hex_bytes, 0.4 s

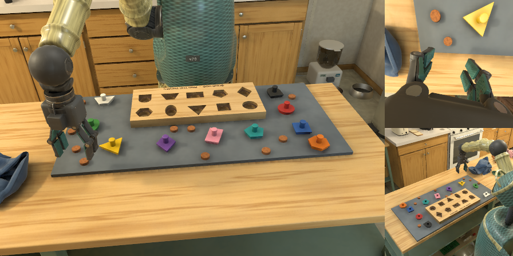R -308 546 653, 0 100 0, 99 0 -16, 71. Base. Camera 645, -1 60 80, 100 2 0

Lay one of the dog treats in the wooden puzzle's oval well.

8177808F17EA7FE868AD9800800800
